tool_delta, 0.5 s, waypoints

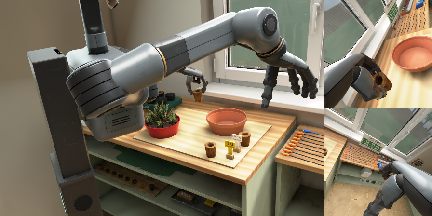R 272 316 745, 0 100 0, 90 0 44, 96, tips 17 -13 122, 29 106 123, 6 107 125, -18 107 121. L 120 557 1500, 7 100 1, -99 7 -15, 40, tips 17 -16 123, 26 -73 124, 6 -73 125, -13 -42 57. Base. Camera 1520, -4 39 92, 99 10 0

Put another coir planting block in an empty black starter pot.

R500500500500500500500t500500500i500500500m500500500r500500500 L343611496493500497485t501488498i499506499m500506498r500501500 B500500500
